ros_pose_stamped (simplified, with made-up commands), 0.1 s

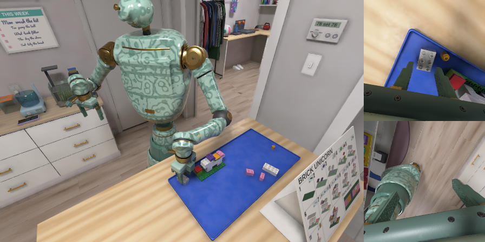R 241 -336 148, -3 0 -100, 0 -100 0, 110. L 406 278 47, 1 1 -100, -94 34 0, 44. Base. Camera 826 427 686, -76 -27 -60, -32 95 -3
right_pose: {position: {x: 0.2413, y: -0.3358, z: 0.1478}, orientation: {x: 1.000, y: -0.001, z: -0.014, w: 0.000}}
right_gripper: {position: 0.1100}
left_pose: {position: {x: 0.4056, y: 0.2778, z: 0.0474}, orientation: {x: -0.573, y: 0.820, z: 0.002, w: 0.005}}
left_gripper: {position: 0.0444}
base: {forward: 0.0000, left: 0.0000, turn_left: 0.000}

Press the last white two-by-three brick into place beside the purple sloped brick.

right_pose: {position: {x: 0.2413, y: -0.3358, z: 0.1477}, orientation: {x: 1.000, y: -0.001, z: -0.015, w: 0.000}}
left_pose: {position: {x: 0.4041, y: 0.2752, z: 0.0316}, orientation: {x: -0.570, y: 0.822, z: 0.002, w: 0.004}}
base: {forward: 0.0001, left: 0.0000, turn_left: 0.000}
